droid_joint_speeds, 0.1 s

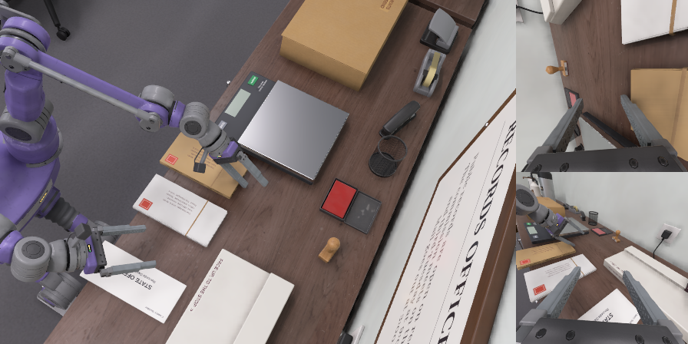R joints -1 -15 100 67 44 94, 444 -11 150, 64 66 -40, 74 -67 7, 80. L joints 18 6 106 27 35 59, 561 309 44, 75 0 -67, -67 0 -75, 71. Torso joints 172. Camera 767 -311 1274, -15 46 -87, 88 46 10

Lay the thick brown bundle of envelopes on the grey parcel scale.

[0.00, 0.00, 0.00, 0.00, 0.00, 0.00, 0.00, 0.07, -0.30, -0.24, 0.09, 0.03, -0.11, 0.11, 0.000]
